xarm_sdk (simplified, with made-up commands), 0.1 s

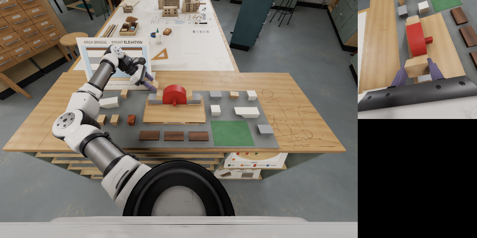R 808 133 143, 0 -66 -75, -100 1 -1, 49. Base. Head 0 55. Camera 242 0 634, 57 0 -82, 0 -100 0
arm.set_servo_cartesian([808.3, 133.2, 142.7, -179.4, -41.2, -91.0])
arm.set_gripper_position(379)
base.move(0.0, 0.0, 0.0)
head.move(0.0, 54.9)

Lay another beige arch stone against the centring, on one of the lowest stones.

arm.set_servo_cartesian([799.5, 109.1, 131.4, -179.7, -49.1, -90.7])
arm.set_gripper_position(309)
base.move(0.1, 0.0, 0.0)
